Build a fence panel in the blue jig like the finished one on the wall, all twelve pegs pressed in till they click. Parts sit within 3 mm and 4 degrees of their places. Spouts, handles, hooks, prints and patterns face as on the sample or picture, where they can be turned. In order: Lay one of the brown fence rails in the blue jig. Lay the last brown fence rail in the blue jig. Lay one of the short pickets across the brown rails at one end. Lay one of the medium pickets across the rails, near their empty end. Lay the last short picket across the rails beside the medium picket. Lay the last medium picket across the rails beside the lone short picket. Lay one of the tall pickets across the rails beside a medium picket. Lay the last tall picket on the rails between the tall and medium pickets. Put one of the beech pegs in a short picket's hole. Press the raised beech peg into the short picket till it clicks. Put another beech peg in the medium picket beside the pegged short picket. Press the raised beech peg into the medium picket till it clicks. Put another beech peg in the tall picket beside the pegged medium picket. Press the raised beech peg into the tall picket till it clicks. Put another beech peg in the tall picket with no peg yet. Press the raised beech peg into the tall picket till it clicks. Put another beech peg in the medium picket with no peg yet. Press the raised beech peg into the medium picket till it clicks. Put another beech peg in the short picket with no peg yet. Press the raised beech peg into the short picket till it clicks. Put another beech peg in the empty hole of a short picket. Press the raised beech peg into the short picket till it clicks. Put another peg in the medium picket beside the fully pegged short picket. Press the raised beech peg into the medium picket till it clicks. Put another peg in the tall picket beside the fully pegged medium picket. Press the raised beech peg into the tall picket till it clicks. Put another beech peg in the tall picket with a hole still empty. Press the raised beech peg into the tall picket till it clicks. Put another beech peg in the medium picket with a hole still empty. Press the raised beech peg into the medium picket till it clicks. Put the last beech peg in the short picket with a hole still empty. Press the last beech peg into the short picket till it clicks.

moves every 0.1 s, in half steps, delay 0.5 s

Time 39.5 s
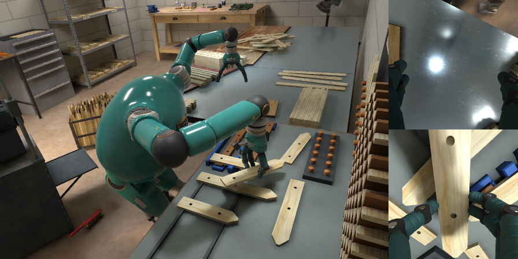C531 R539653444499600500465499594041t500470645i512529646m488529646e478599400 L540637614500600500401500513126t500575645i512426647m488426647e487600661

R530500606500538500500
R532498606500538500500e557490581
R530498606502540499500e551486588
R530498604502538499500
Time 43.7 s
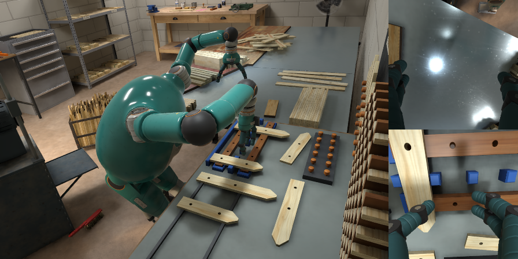C531 R535653473501600501546498589053t500464645i512534646m488535646e493593410 L540637614500600500401500513126t500575645i512426647m488426647e487600661

R451500407
R449500406
R449500406
R451502407
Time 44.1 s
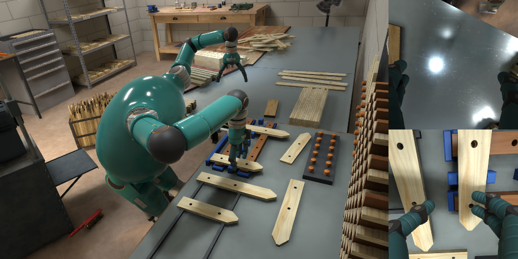C531 R524653452501600501546498589053t500464645i512534646m488535646e471596398 L540637614500600500401500513126t500575645i512426647m488426647e487600661

R452506409
R455512417e426512507
R468518439
R483518466
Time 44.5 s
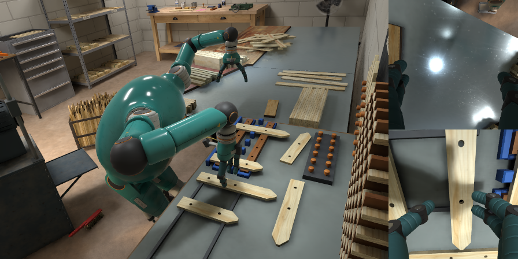C531 R513653432501600501546498589053t500464645i512534646m488535646e448598393 L540637614500600500401500513126t500575645i512426647m488426647e487600661

R492512486498502501500
hold
hold
R500500500
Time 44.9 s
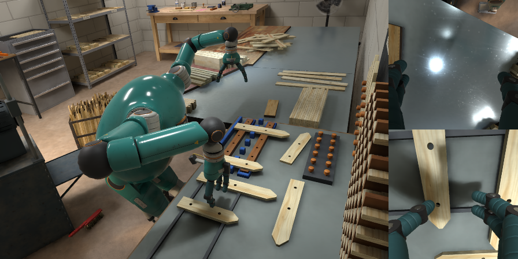C531 R502655413501600501546498589053t500464645i512534646m488535646e430599394 L540637614500600500401500513126t500575645i512426647m488426647e487600661

R500502500
R501514502
R500526504
R499530503
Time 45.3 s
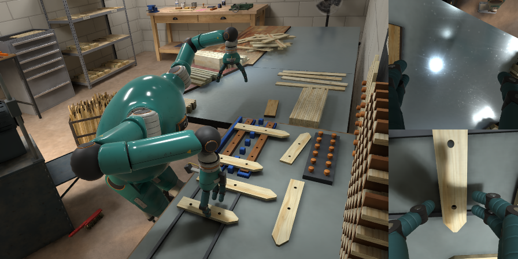C531 R500657408501600501547499589053t500464645i512534646m488535646e426600395 L540637614500600500401500513126t500575645i512426647m488426647e487600661

R500526500t500504500i500496500m500496500
R500516500t500505500i500495500m500495500
R500506500
R500502500t500505500i500495500m500495500
Rt500502500i500499500m500498500
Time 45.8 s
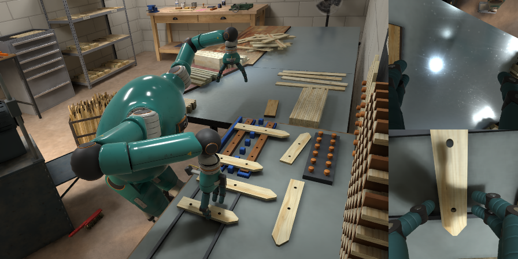C531 R500660408501600501547499589053t500464645i512534646m488535646e426600395 L540637614500600500401500513126t500575645i512426647m488426647e487600661

Rt500505499i500496499m500496499
Rt500509498i500494499m500494499
R500498500i500493499m500493499
R500484500t500510498i500492499m500492499
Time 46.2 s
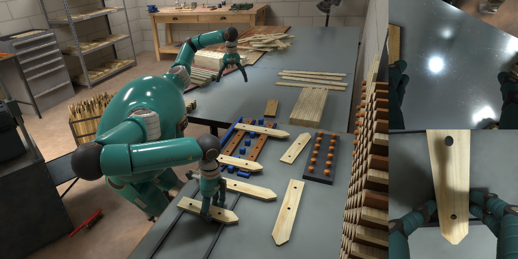C531 R500664408501600501546499589045t500468645i512531646m488531647e426600395 L540637614500600500401500513126t500575645i512426647m488426647e487600661

R504470505
R515462528t500510498
R530460557
R543470578
R548484591
R549494595501498502500
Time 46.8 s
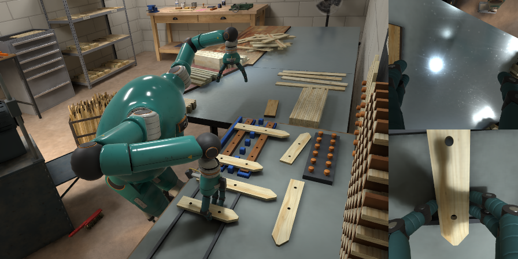C531 R500662408501600501547499589041t500470645i512529647m488529647e426600395 L540637614500600500401500513126t500575645i512426647m488426647e487600661

R552498596
R551500594e604488514
R551500594e603486522
R551500594e604488531
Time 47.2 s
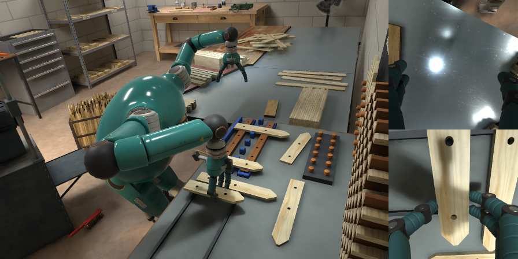C531 R507655422501600500546499589041t500470645i512529647m488529647e435599393 L540637614500600500401500513126t500575645i512426647m488426647e487600661

R549500595e603490540
R550498596503500501500e602492548
R549500595e596494555
R551502594e590494562
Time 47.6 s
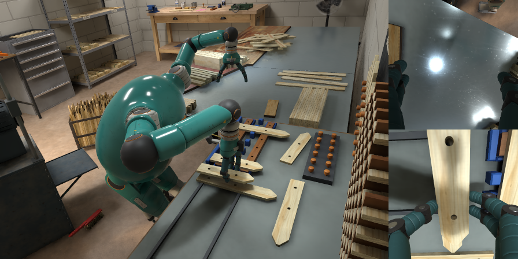C531 R518654442500600500546500589041t500470645i512529647m488529647e458597394 L540637614500600500401500513126t500575645i512426647m488426647e487600661

R551500594e587496569
R552500596e580496574
R552500596e574496581
R551500594501500502500
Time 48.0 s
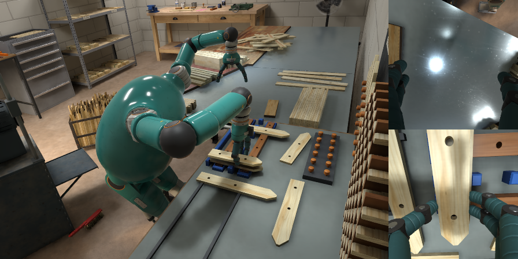C531 R530654463499600501546500589041t500470645i512529647m488529647e481594403 L540637614500600500401500513126t500575645i512426647m488426647e487600661

R551500594
R549500593
R549498595e543504590
R549500595502500499500e537502597
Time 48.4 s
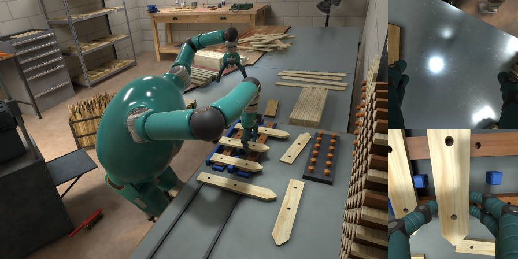C531 R541654484499600501546500589041t500470645i512529647m488529647e501593418 L540637614500600500401500513126t500575645i512426647m488426647e487600661

R549502595e533508601
R549502593e525510604
R546504585
R535506564
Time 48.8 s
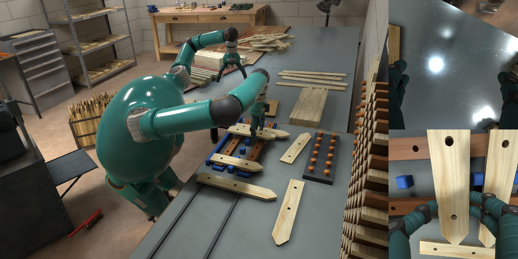C531 R552654505497600501546500589041t500470645i512529647m488529647e515594437 L540637614500600500401500513126t500575645i512426647m488426647e487600661

R521506539
R511504517
hold
hold
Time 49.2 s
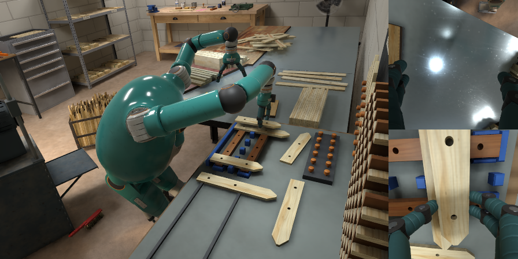C531 R563654526497600502546500589041t500470645i512529647m488529647e522596460 L540637614500600500401500513126t500575645i512426647m488426647e487600661

hold
R501510497499502498500
R501520497499504496500
R501522497
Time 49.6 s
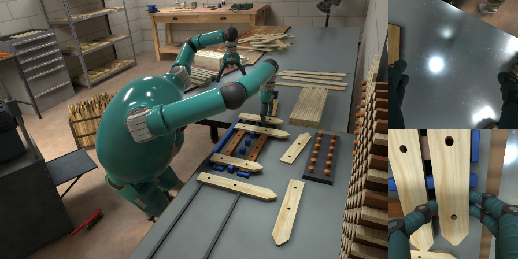C531 R567655533497600502546500589041t500470645i512529647m488529647e524599472 L540637614500600500401500513126t500575645i512426647m488426647e487601661

R501518497
R500510500
R500502500
hold
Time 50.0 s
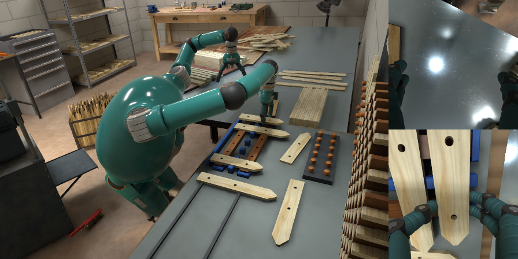C531 R567657533498600501547500588041t500470645i512529647m488529647e524599472 L540637614500600500401500513126t500575645i512426647m488426647e487601661

hold
Rt500505499i500496499m500496499
R499498498t500501500i500499500m500500501
Rt500498500i500502500m500502500
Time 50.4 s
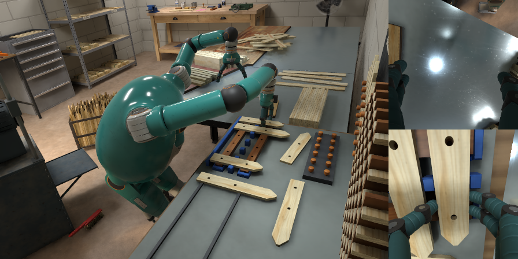C531 R567660533499600501547499588041t500470645i512529647m488529647e524601471 L540637614500600500401500513126t500575645i512426647m488426647e487601661

R500496500t500497500i500503500m500503500
R500486500
R501476497
R508472486500496500500
R514476471500488500500t500497500i500503500m500503500
R524484456500470500500e495490476
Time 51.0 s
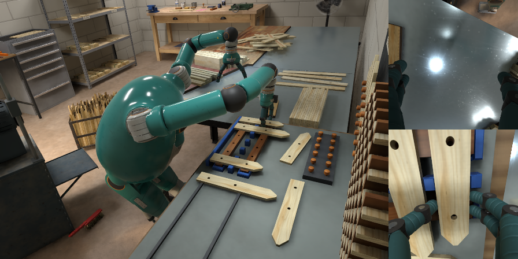C531 R567660533499600501547499588044t500469646i512530647m488530647e524601471 L540637614500600500401500513126t500575645i512426647m488426647e487601661

R529492446500452500500
R530496444499442498500
R529500442499440498500
R529500442500442500500
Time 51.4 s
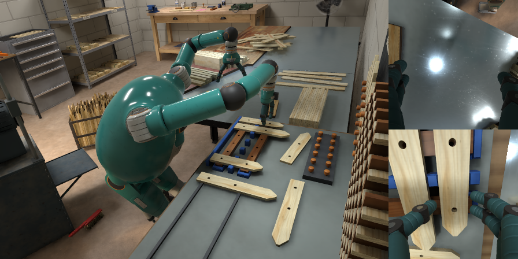C531 R568655531499600501546499589048t500467645i512532647m488532647e524599471 L540637614500600500401500513126t500575645i512426647m488426647e487601661

R529500442500442500500
R530500444500440500500
R530500445499440498500e498502484
R530504444499440498500
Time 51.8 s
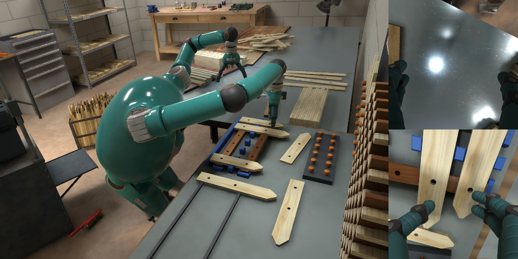C531 R574653521499600501516499599053t500465645i512535647m488535647e523599465 L540637614500600500401500513126t500575645i512426647m488426647e487601661

R530506444499442498500
R530512444500442500500
R529516446500446500500
R519522460500464500500
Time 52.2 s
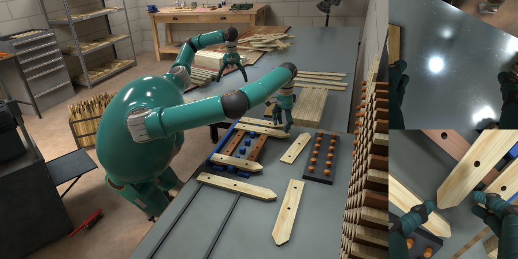C531 R580653508499600501472499596053t500464645i512535647m488535647e524601459 L540637614500600500401500513126t500575645i512426647m488426647e487601661

R512522476499482498500
R505514492
R502504499
hold
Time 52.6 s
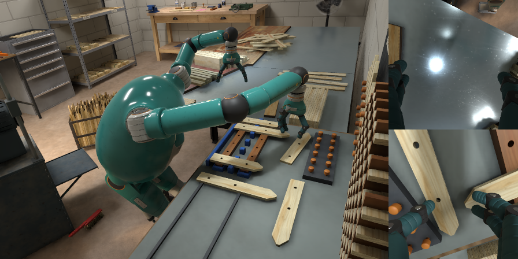C531 R587654495499600501433499575053t500464645i512535647m488535647e523603456 L540637614500600500401500513126t500575645i512426647m488426647e487600661

R500500500
R500502500
R500516500
R502530499499498503500
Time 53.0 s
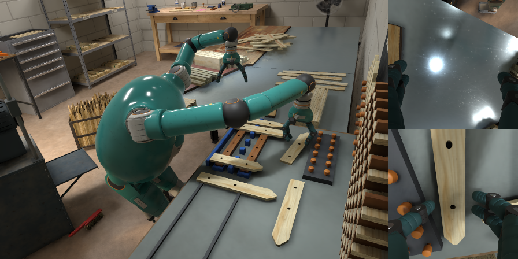C531 R590658489500600501421499562053t500464645i512535647m488535647e524607454 L540637614500600500401500513126t500575645i512426647m488426647e487600661

R501534497
R500528500t500504500i500496500m500496500
R500516500t500505500i500495500m500495500
Rt500505500i500495500m500495500
R500508500t500505500i500495500m500495500
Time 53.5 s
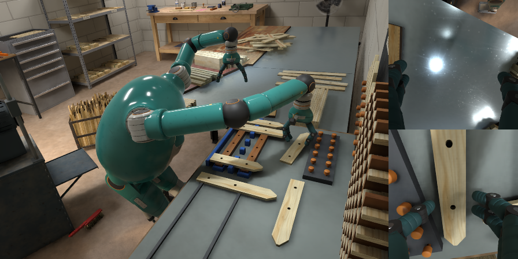C531 R590660489500600501421500562053t500464645i512535647m488535647e524607454 L540637614500600500401500513126t500575645i512426647m488426647e487600661

Ri500496500m500495500
Rt500504499i500497499m500497499
Rt500508499i500494499m500495499
R500508500500500500500t500511497i500492498m500493498
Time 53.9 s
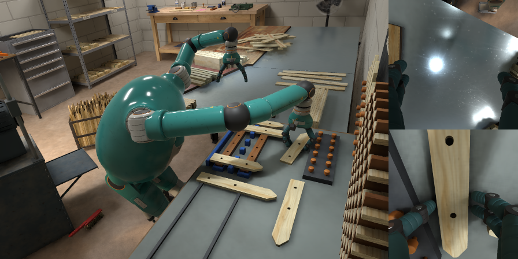C531 R590665489499600500421499561050t500466645i512533647m488534647e524610455 L540637614500600500401500513126t500575645i512426647m488426647e487600661

Rm500494499
Ri500491499m500493499
R500504500
R500492500e499486503
R497476499500504500500e498476501
R481454495500516500500e489470476
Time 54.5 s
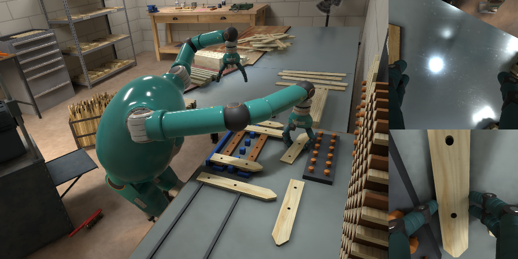C531 R590665489499600500421499561042t500470645i512529646m488529646e524610454 L540637614500600500401500513126t500575645i512426647m488426647e487600661

R460446490500532500500
R442456484500548500500
R428476481500558500500
R424488480500564500500
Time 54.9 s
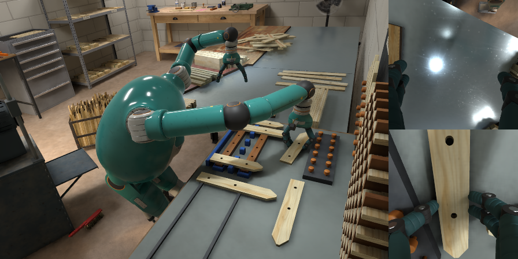C531 R590664489499600500421499561041t500470645i512529647m488529646e524609455 L540637614500600500401500513126t500575645i512426647m488426647e487600661

R422494481501566502500e464480435
R421498483501564502500e459478439
R421498483501564502500e459478445
R420500482501566502500
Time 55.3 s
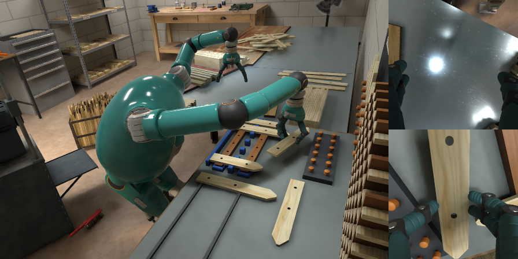C531 R580654487500600500441500581041t500470645i512529647m488529646e520602445 L540637614500600500401500513126t500575645i512426647m488426647e487600661

R420502482501566502500
R419502480501564502500
R422502481501558502500
R439506485501540502500
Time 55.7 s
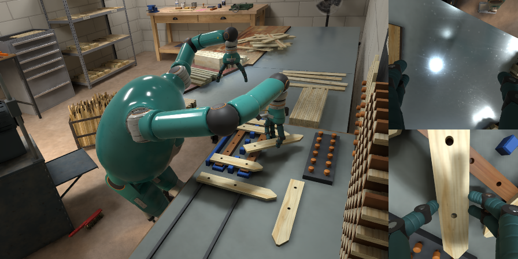C531 R562653483500600500486500599041t500470645i512529647m488529646e512598430 L540637614500600500401500513126t500575645i512426647m488426647e487600661

R460508490501520502500
R481504495
hold
R500500500
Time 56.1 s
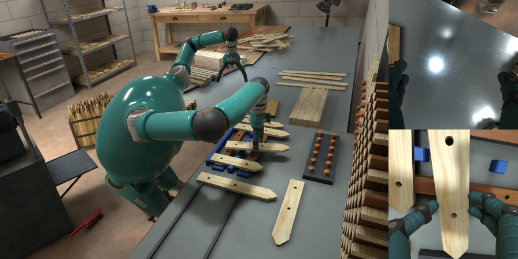C531 R545654478500600501534499594041t500470645i512529647m488529646e502595418 L540637614500600500401500513126t500575645i512426647m488426647e487600661

hold
R500502500
R500512500501500502500e501498502
R502524499501502502500
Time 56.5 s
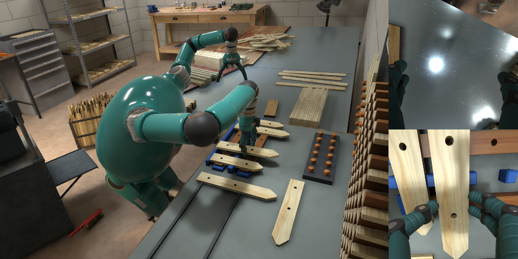C531 R537655476500600501546499589041t500470645i512529647m488529646e496594413 L540637614500600500401500513126t500575645i512426647m488426647e487600661

R502524499501502502500
R500520500
R500512500
hold
hold
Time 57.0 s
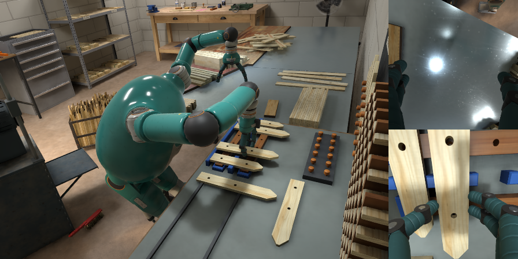C531 R537657476499600501546499589041t500470645i512529647m488529646e496594413 L540637614500600500401500513126t500575645i512426647m488426647e487600661

R500500500t500505499i500495499m500497500
Rt500499500i500499500m500499500
Rt500499500i500502500m500502500
R500496500t500498500i500503500m500503500
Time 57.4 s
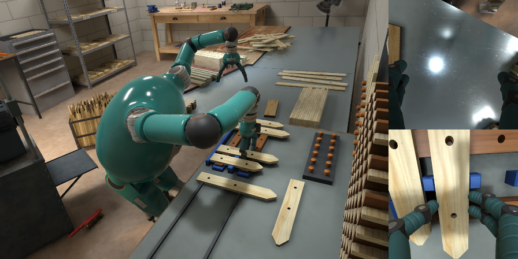C531 R537660476498600502547499588041t500470645i512529647m488529646e497596413 L540637614500600500401500513126t500575645i512426647m488426647e487600661

R500484500
R499472498
R491472482i500502500
R482476460t500497500i500504499m500503500
R471484430499500498500
R463492409t500497500
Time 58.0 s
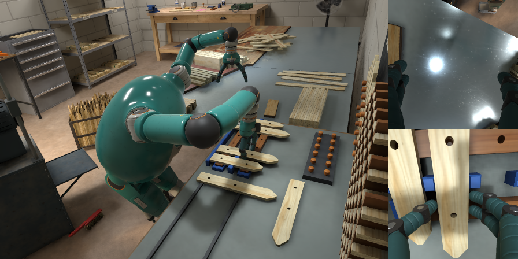C531 R537659476498600502547499588046t500468645i512531647m488531646e497596413 L540637614500600500401500513126t500575645i512426647m488426647e487600661

R457498401497498499500i500501500e406502446
R457500401e403500454
R459504404
R461512410499500498500
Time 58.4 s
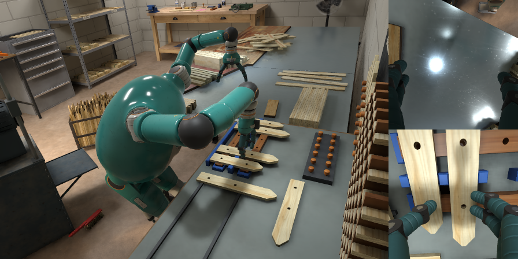C531 R535654470499600502547499588050t500466645i512534647m488533646e493594410 L540637614500600500401500513126t500575645i512426647m488426647e487600661

R473518435
R486518463
R494512485498500501500
hold
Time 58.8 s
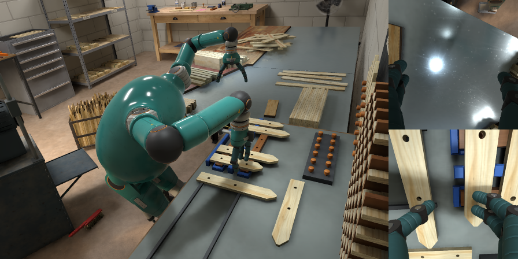C531 R526653449500600501546499589053t500464645i512535646m488534646e473595399 L540637614500600500401500513126t500575645i512426647m488426647e487600661

hold
R500500500
R500502500
R500514500
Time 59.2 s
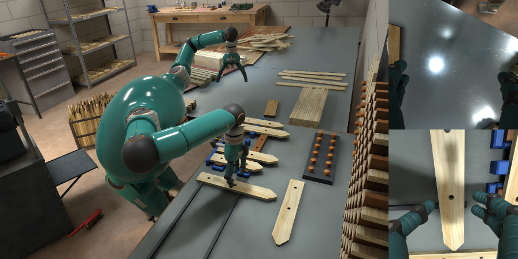C531 R520657437501600501546499589053t500464645i512535646m488534646e458597394 L540637614500600500401500513126t500575645i512426647m488426647e487600661

R500528500
R500530500
R500526500t500504500i500496500m500496500
R500516500t500505500i500495500m500495500
R500506500
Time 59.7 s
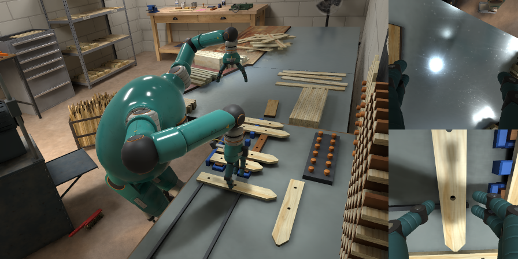C531 R520657436501600500546500589053t500464645i512535646m488534646e458597394 L540637614500600500401500513126t500575645i512426647m488426647e487600661

R500502500t500504500i500495500m500495500
Rt500500501i500499500m500499500
Rt500503500i500498500m500498500
Rt500507498i500496499m500495499
